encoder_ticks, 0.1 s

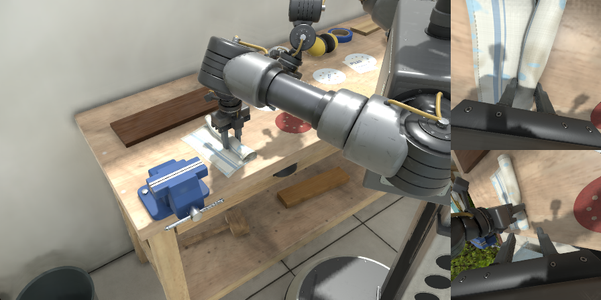R joints 107 40 -109 144 -50 -23 41, 416 -129 131, 32 46 -83, -47 -68 -56, 44. L joints 98 -14 -118 74 -63 15 -35, 510 -62 15, 0 0 -100, -57 -82 0, 35. Torso joints 749. Base. Camera 188 746 732, 30 -70 -65, -93 -35 -5
3262,2505,807,3684,1475,1784,2520,44,3163,1892,708,2891,1327,2223,1649,35,749,0,0,2048

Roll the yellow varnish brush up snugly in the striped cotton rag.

3262,2505,807,3684,1475,1784,2519,44,3163,1892,708,2891,1327,2222,1649,31,749,0,0,2048
